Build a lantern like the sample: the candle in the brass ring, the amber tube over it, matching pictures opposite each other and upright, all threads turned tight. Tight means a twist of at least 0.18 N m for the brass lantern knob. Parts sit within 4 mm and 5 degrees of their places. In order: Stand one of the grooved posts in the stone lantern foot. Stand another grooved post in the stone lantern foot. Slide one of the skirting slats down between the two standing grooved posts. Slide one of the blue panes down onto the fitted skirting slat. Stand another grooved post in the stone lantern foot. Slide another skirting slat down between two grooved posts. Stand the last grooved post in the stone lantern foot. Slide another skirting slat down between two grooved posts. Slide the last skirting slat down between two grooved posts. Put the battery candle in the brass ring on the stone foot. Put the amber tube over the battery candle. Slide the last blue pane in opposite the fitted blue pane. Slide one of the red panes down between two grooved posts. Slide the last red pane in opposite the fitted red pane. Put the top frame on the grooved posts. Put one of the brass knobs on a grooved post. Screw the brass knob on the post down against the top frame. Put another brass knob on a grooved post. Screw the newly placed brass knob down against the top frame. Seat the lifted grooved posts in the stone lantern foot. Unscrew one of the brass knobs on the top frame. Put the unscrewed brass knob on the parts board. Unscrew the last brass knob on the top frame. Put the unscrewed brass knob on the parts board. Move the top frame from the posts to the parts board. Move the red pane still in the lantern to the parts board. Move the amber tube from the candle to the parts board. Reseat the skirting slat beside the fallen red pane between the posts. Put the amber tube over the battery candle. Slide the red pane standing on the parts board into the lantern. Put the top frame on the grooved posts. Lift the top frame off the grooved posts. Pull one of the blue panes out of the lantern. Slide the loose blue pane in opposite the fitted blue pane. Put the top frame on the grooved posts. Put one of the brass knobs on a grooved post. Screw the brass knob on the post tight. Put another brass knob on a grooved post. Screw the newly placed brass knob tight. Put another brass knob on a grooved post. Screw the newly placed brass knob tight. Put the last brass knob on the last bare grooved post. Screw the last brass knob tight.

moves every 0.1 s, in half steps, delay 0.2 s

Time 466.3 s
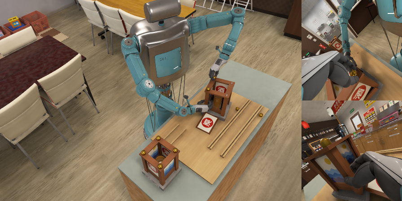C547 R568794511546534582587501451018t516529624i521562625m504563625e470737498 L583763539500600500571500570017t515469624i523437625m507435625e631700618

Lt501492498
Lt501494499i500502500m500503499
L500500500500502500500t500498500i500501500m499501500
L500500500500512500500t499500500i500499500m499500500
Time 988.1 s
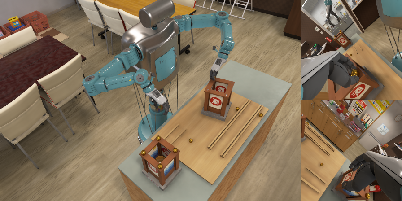C547 R491738454500600500572500431046t515516624i521577625m504577625e402705477 L583763539500600500562500579017t516469624i523436625m506438624e607709627

L500500500500514500500
hold
Lt500479493i498512496m500507497
Lt500476491i498514495m500509496
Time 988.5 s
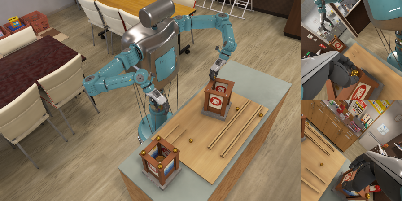C547 R491738454500600500572500431046t515516624i521577625m504577625e402705477 L583763539500600500573500569017t516469624i524436625m506439624e607710624

L500500500502502501500t501473489i498515494m500510495
L500500500502510501500
L500500500500518500500
L500500500500522500500i498515495
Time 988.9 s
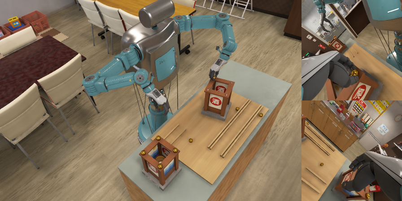C547 R491738454500600500572500431046t515516624i521577625m504577625e402705477 L583763539499600500574500568016t515468624i524437625m506439624e607710624

L498498499500524500500
L500498500501524498500
L500500500500524500500e499496480
L500500500500514500500
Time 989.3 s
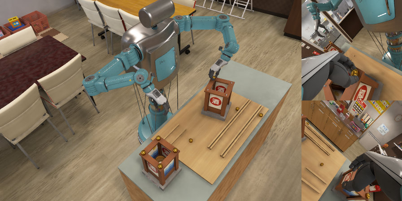C547 R491738454500600500572500431046t515516624i521577625m504577625e402705477 L583763539499600500584500555016t515468623i524436625m506439624e607711620

hold
hold
L499498502500512500500
L497498501500520500500
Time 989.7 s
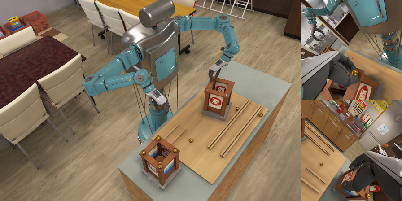C547 R491738454500600500572500431046t515516624i521577625m504577625e402705477 L583763539500600500588500548016t515468623i524436625m506439624e607711618

L498500499500524500500
L500500500501522498500
L500500500501514498500
L500498500500506500500
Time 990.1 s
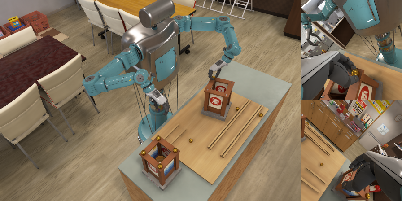C547 R491738454500600500572500431046t515516624i521577625m504577625e402705477 L583763539500600500593500535015t515468623i524436625m506439624e607711615

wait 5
Li497516494m500509496
hold
hold
L499498502500510500500
L499498502500520500500
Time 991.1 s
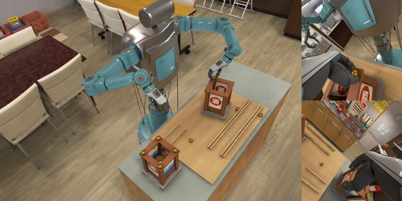C547 R491738454500600500572500431046t515516624i521577625m504577625e402705477 L583763539500600500595500532016t515468623i523436625m506439624e606711613

L498498499500524500500
L498498499501524498500
Lt499474489m500508497
L500498500500506500500
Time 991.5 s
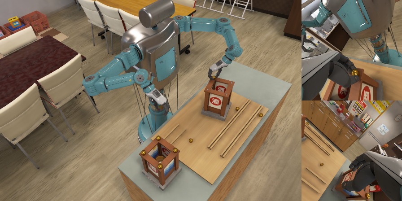C547 R491738454500600500572500431046t515516624i521577625m504577625e402705477 L583763539499600500598501521016t516468623i523436625m506439624e606712610

hold
L499498502
hold
hold
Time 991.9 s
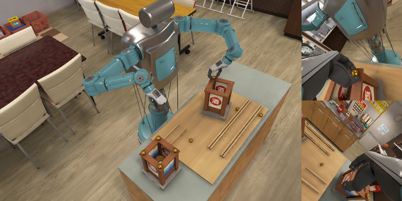C547 R491738454500600500572500431046t515516624i521577625m504577625e402705477 L583763539499600500599500515016t517468623i523436625m507440624e606712608

hold
Lt497474489
hold
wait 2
L500498500501510498500
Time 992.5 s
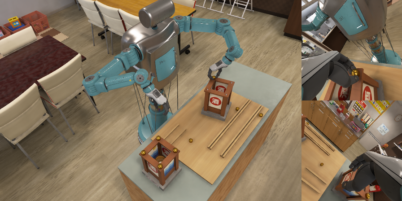C547 R491738454500600500572500431046t515516624i521577625m504577625e402705477 L583763539500600500599500515015t515468623i523436625m507440624e606712609

L500498500501520498500
L500498500500524500500
L499498502500524500500
L499498502500516500500e497492486
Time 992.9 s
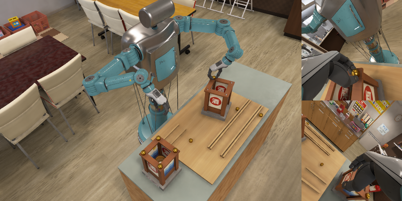C547 R491738454500600500572500431046t515516624i521577625m504577625e402705477 L583763539500600500600500506015t515468623i523435625m507440624e605712607

hold
hold
hold
hold
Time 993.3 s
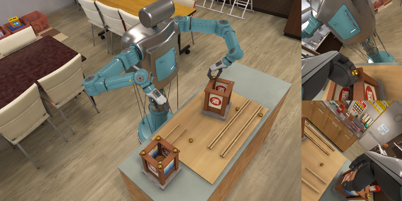C547 R491738454500600500572500431046t515516624i521577625m504577625e402705477 L583763539500600500600500498015t515468623i523435625m507440624e605711604

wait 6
L499498502500510500500
L499498504500518500500
L499498502500520500500
L499498502501518498500
L499498502501512498500
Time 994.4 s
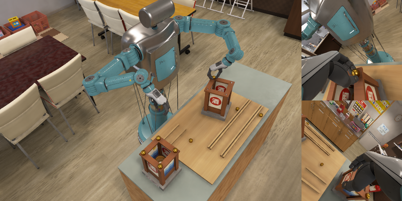C547 R491738454500600500572500431046t515516624i521577625m504577625e402705477 L583763539500600500600500492015t515468623i523435625m507440624e604712603

L501498503500506500500
hold
hold
hold
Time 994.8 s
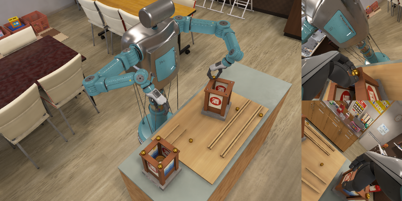C547 R491738454500600500572500431046t515516624i521577625m504577625e402705477 L583763539500600500599500484015t515468623i523435625m507440624e604712601

hold
Lt499475490i499518494m499507497
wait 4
Lt499481493i498514495m500504498
Lt499493498i499505499m500502499
Lt500501500i500499500m500499500
Lt500501500i500499500m500499500
Lt500501500i500498500m500498500
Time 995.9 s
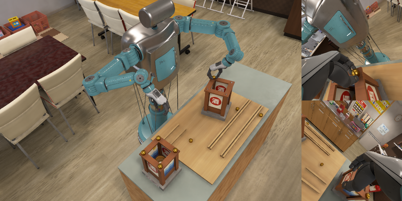C547 R491738454500600500572500431046t515516624i521577625m504577625e402705477 L583763539500600500599500484017t515468624i523434625m506440624e604712601

Lt500502500i500498500m500498500
Lt500506500i500495500m500492500
Lt500507500m500491500
Lt500506501i500498500m501491501
Lt500503501m501496501
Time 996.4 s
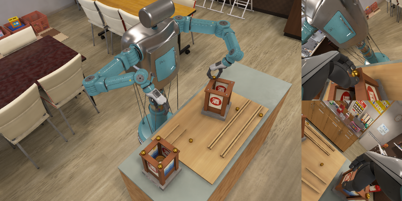C547 R491738454500600500572500431046t515516624i521577625m504577625e402705477 L583763539500600500599500483024t515472624i523431626m506436625e604711601

Li500501500m501500501
L500500500500494500500t500499500m500501500
L500500500501490498500
hold
